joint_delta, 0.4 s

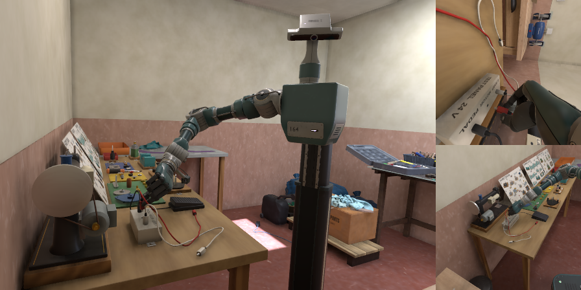R joints 37 74 -65 105 -148 9 154, 572 -295 918, 77 -24 -60, 31 95 1, 4, tips 16 32 125, 16 57 125, 7 45 65, -10 42 58, -21 41 53. Torso joints 753. Base. Camera 1064 392 1203, -77 -63 -12, -64 77 4

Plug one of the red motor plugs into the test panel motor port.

R317450682488359491541496t501507498i501495499m500500500r500500500l500499501
